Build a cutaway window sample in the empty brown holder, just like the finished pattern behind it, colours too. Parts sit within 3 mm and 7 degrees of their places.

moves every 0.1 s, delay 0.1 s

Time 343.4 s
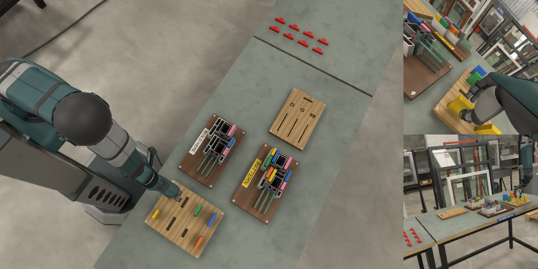C571 R479755283499600499585500448028t515526624i521568625m504568626e452615296

Rt501506500i500495500m500494500
hold
Ri500495500m500494500
Rt500504500i500494500m500494500
Rt500504500i500495500m500494500
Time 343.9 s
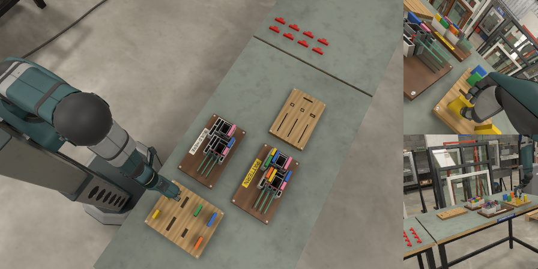C571 R479755283499600499585500448017t515531624i521563625m504563626e452615296

Rt500504500i500494500m500494499
Rt500504500i500494500m500494499
Rt499500500i500494500m500499500
Rt500504499i500498499m500499499
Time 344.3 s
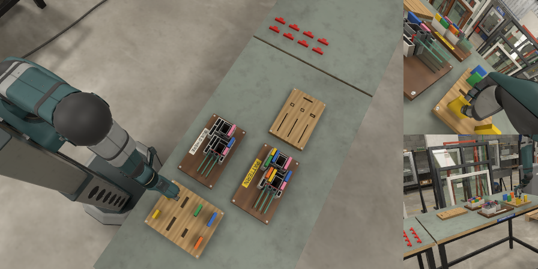C571 R479755283499600499585500448008t515533625i521557626m504556626e452614296

Rt501510497i499496498m500498499
Rt501515495i499494497m501496498
Ri499492497m501495498
R500499500t501514496i500491497m500494498
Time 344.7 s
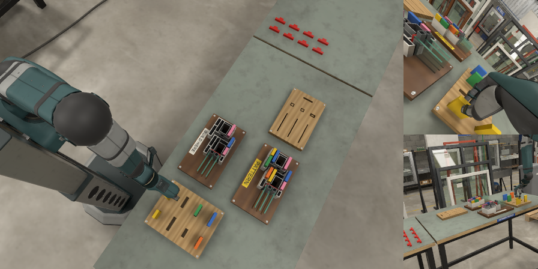C571 R479755283499600499585500448006t515535624i521557626m504557626e452615296

R500493500t501513496
R500485500
R500477500m501494497
R500472500
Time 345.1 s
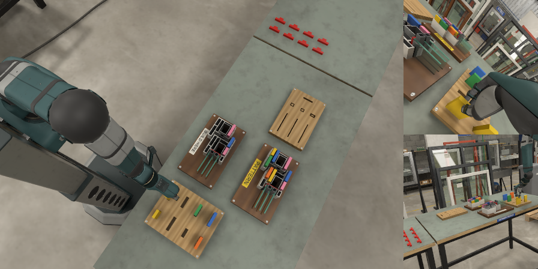C571 R479752283499600499585500448006t515535624i522556626m503556626e450611297

R500464500
R500459499499500499500
R498466495495499495500
R497476490491499491500
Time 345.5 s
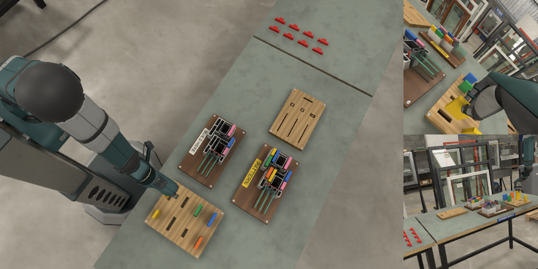C571 R479737283500600498585499448006t515535624i522556626m504556626e442597302

R498487488489499489500
R498495487488499489500
R497499488488500489500
R497499488488500489500
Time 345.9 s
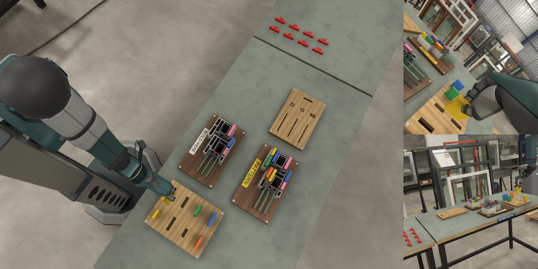C571 R479730278515597483585478451006t515535624i522556626m504556626e440596301

R497500493492500493500
hold
hold
hold
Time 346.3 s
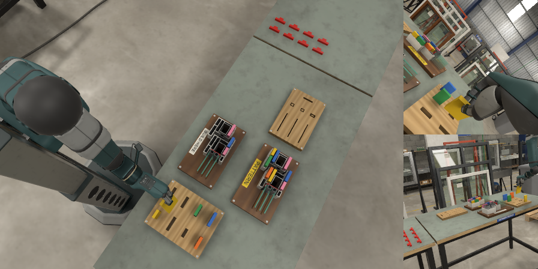C571 R478729274524593472582465454006t515535624i522556626m504556626e442602297

hold
B506500500
B517500500
Rt502514496 B529500500
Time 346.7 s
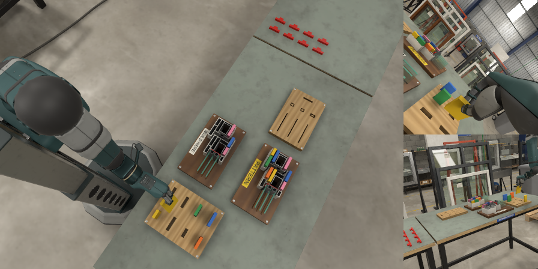C571 R479729275525593472582464454006t515535624i522556626m504556626e443602298

B539500500
R501500501 B548500500
B555500500
B561500500
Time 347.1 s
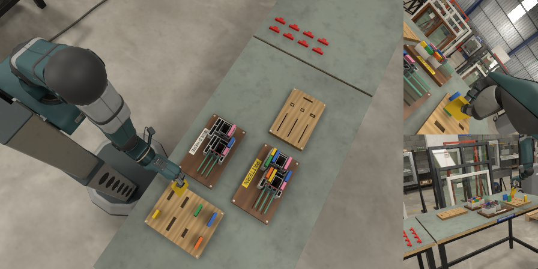C571 R489729291525593472582464454006t516535625i522556626m504556626e452602312

B564500500
B564500501
B563500501
B559500500
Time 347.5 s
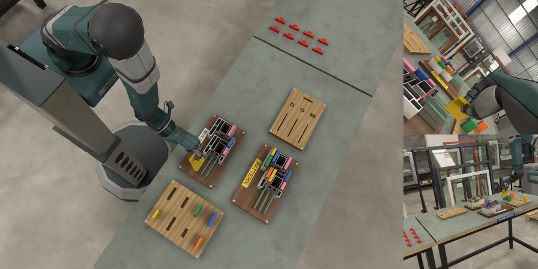C571 R503729315525593472582464455006t516535625i522556626m504556626e466602335

B552500500
B545500500
B535500500
B524500500
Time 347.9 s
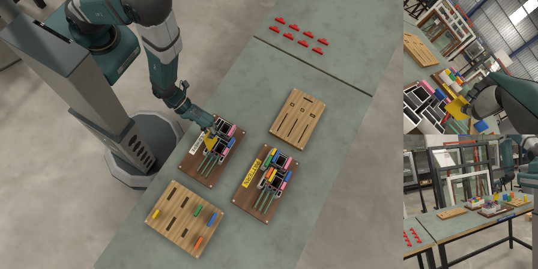C571 R515729334524593472582464455006t516535625i522556626m504556626e478602355

B512500500
hold
hold
R501509500499499500500 B500500500
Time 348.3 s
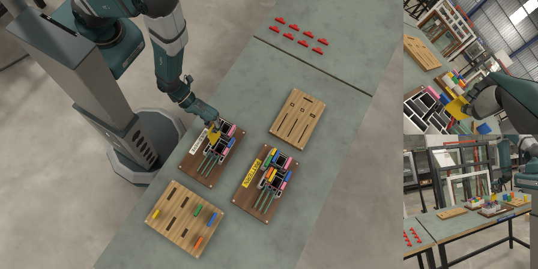C571 R517729338525593472582464454006t516535625i522556626m504556626e482602361

R503518502
R502523501499499501500
R500521499
R499513500
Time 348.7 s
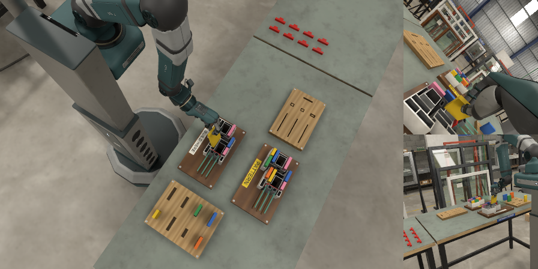C571 R518737338524593471583465456006t516535625i522556626m504556626e486609358

hold
hold
hold
R499503500
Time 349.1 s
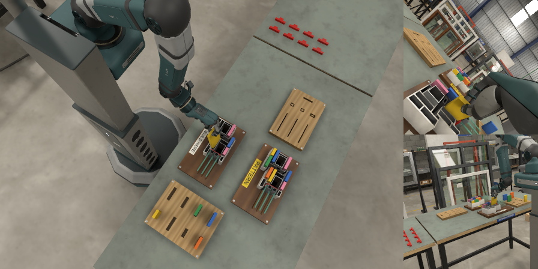C571 R518739338524592471583464456006t516535625i522556626m504556626e487612357

R500506501
R500506501500500501500
R500504500
R500502501501500500500
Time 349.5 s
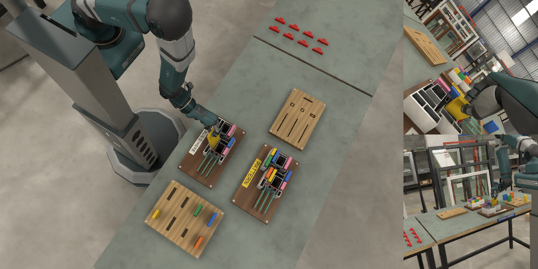C571 R518741338524593471583465456006t516535625i522556626m504556626e488614357

R499500503
R498500504
R499500502501500500500
R503500498504501505500
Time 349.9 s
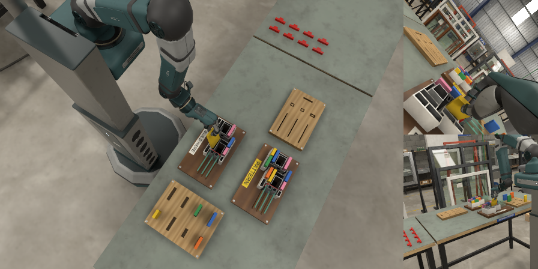C571 R517742339524593472583465456006t516535625i522556626m504556625e488614357

R508500494508501510500
R510499492510501512500
R511500492510502512500
R512501491510502513500
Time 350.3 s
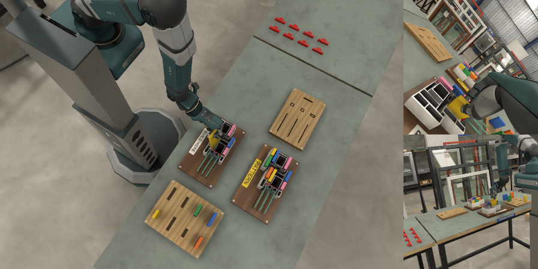C571 R520742337510598483586483452006t516535625i522556626m504556625e485608359

R511501490510501513500
R507501494506501508500
Rt501514495m500496498
hold
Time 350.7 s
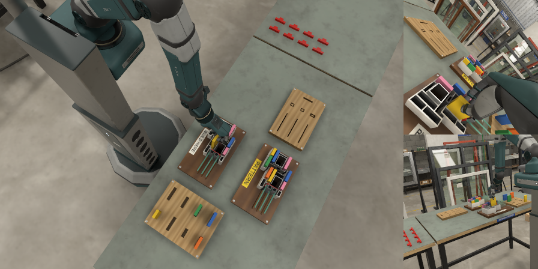C571 R523743334496600494586501449006t516535625i522556626m504556625e483604360

R500499500500500500500
R500500500
hold
R499503499
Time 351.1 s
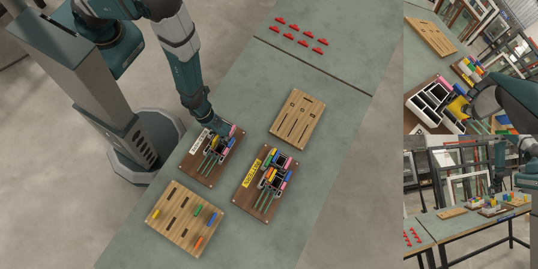C571 R523743334496600494586501449006t516535624i522556626m504556625e483604360

R498506497
R499509497
R499511497500500500500
R499513498
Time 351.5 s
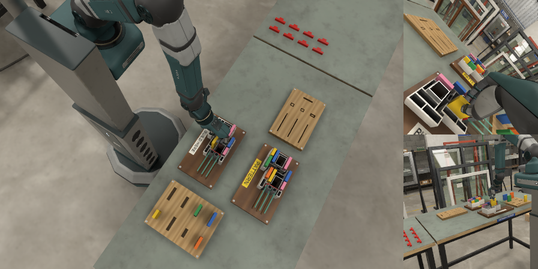C571 R523746333496600494586501449006t516535624i522556626m504556625e484606359

R499514499
R499514500
R500511500
R500506500
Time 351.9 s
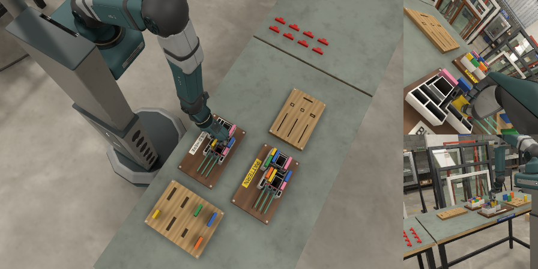C571 R523752333496600494586501449006t516535624i522556626m504556626e486611357

hold
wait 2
Rt501507498i499495498m500497499
Rt501500500i500499500m500499500
Rt500498500i500502500m500502500
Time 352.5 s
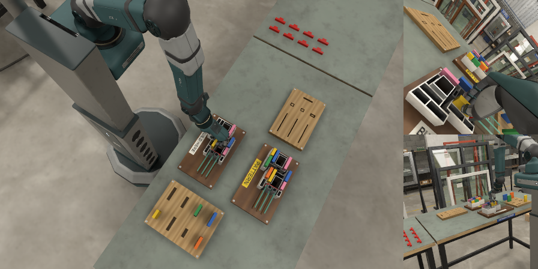C571 R523753333496600494586501449006t516535624i522556626m504556626e487613356

Rt500496500i500504500m500504500
Rt500495499i500507499m500507499
Rt499496500m500505500
Rt499499500i500503500m500503500
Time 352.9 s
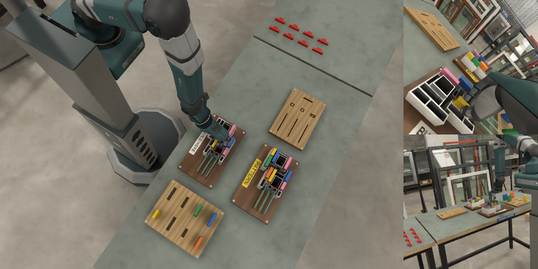C571 R523753333496600494586501449016t516530624i522562625m504562625e487613356

hold
R500496500
R500488500t500501500
R504483499i499500500
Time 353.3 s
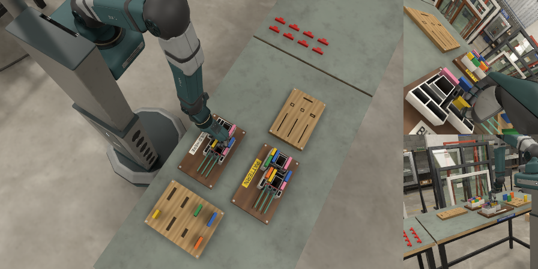C571 R523752333496600494586501449018t515530624i522563626m504563626e487612356

R512481497
R524486494501500499500
R537495490502500499500
R546500488502500499500
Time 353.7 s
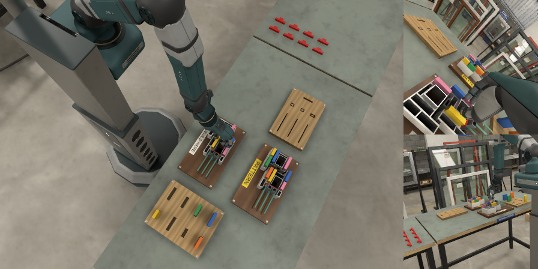C571 R528745332497600495586500449018t515530624i521563626m504563626e485607359

R548502488502500498500
R548501489502501498500
R548501489502501498500
R537501491502501498500
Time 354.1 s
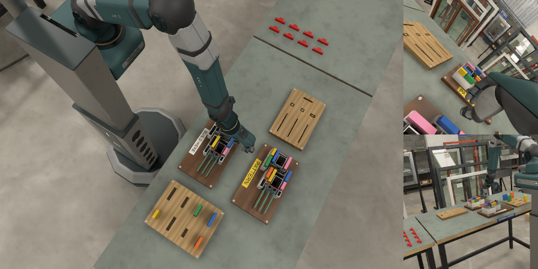C571 R549745326498600498586501449018t515530624i521563626m504563626e490614360

R517500497
hold
R500499501
R500500500
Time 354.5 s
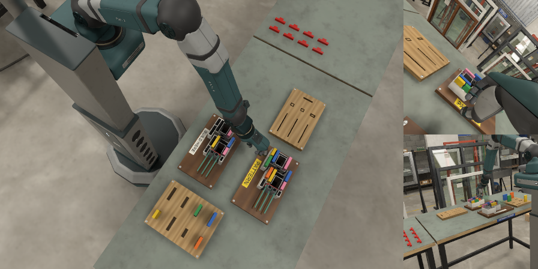C571 R559746324500600500585500448018t515530624i521563626m504563626e493618360

B498500500
B491500500
B482500500
B472500499
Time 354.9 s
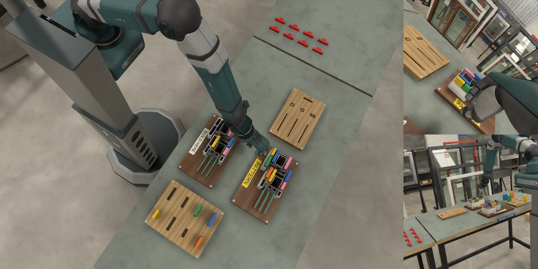C571 R558746323500600500585500448018t515530624i521563626m504563626e492618359

B463500499
B455500499
B449500499
B443500498
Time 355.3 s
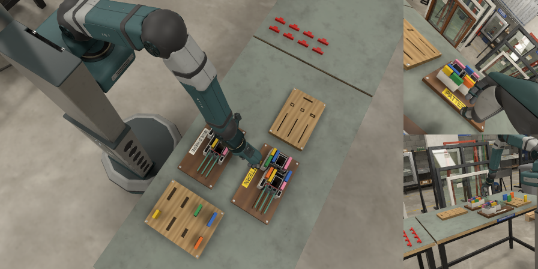C571 R550746309500600500585500448018t515530624i521563626m504563626e484618345

B437500498
B434500498
B432500498
B432500498
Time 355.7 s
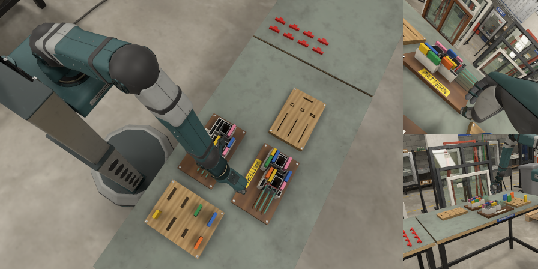C571 R533746282500600500585500447018t515530624i521563626m504563626e465618316

B433500498
B436500498
B439500498
B444500499
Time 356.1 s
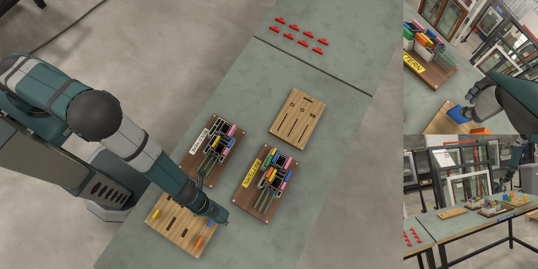C571 R519746260500600500585500447018t515530624i521563626m504563626e454618297

B451500499
B458500499
B466500499
B474500499
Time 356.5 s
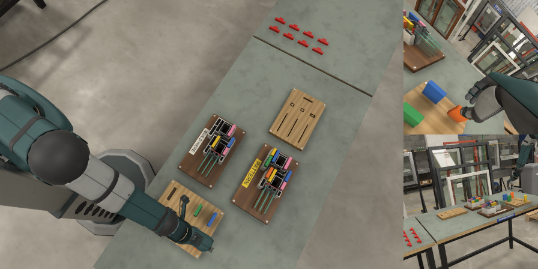C571 R506746239500600500584500446018t515530624i521563626m504563626e440618275

B484500500
hold
hold
hold
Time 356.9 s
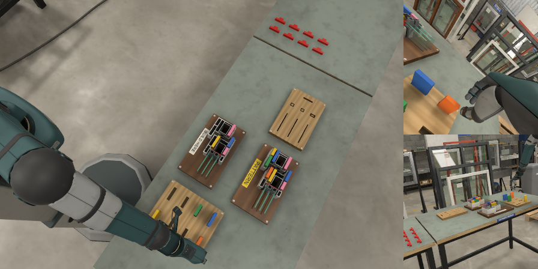C571 R503746234500600500584500446018t515530624i521563626m504563626e438618271

hold
hold
hold
hold
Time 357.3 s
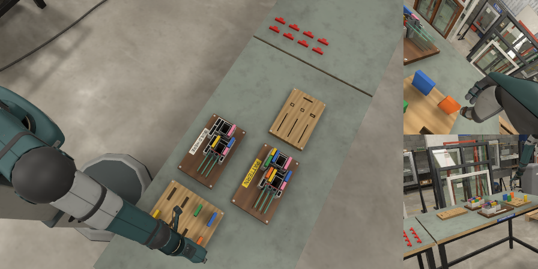C571 R503746234500600500584500446018t515530624i521563626m504563626e438618271

hold
hold
R504508506500499500500t500495500i500505500m500505500
R509516512
